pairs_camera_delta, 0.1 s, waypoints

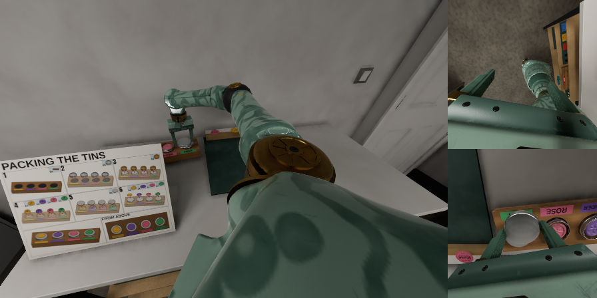R -200 -40 744, -1 78 63, -91 25 -33, 70. L -393 332 -80, 0 78 63, 34 -59 73, 110. Base. Head -70 39. Camera 537, 0 -78 -63

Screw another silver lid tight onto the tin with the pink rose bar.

R: position x=-2 y=+0 z=+0 rotation rx=+0.0 ry=+0.1 rz=-0.2 grip=-10 | L: position x=-3 y=+1 z=+0 rotation rx=+0.0 ry=+0.1 rz=-0.1 | base forward=+28 left=+16 turn_left=+0.9 | head pan=+0.1 tilt=+0.0
